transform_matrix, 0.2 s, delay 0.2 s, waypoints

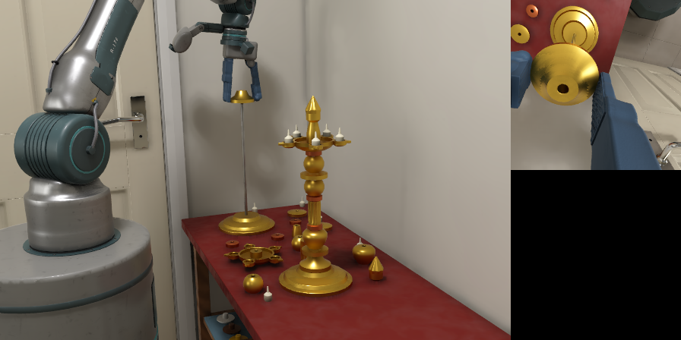R 488 377 359, -12 2 -99, -98 13 12, 64. Base. Camera -44 -1100 520, 36 90 -22, 92 -38 -3
matrix: -0.133 -0.984 -0.119 0.488 -0.991 0.131 0.021 0.377 -0.005 0.121 -0.993 0.359; gripper: 0.064
base: 0.000 0.000 0.000

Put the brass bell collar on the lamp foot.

matrix: -0.142 -0.985 -0.100 0.488 -0.986 0.132 0.100 0.378 -0.085 0.113 -0.990 0.327; gripper: 0.055
